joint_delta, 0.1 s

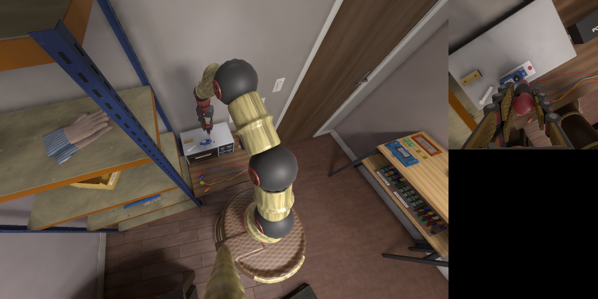R joints -8 28 27 81 -1 45 36, 657 89 206, -1 -1 -100, -46 -89 1, 29. Torso joints 440. Base. Camera 43 174 1003, 46 -15 -88, -30 -95 0

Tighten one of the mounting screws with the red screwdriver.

R500500500499501502204491 B500500500
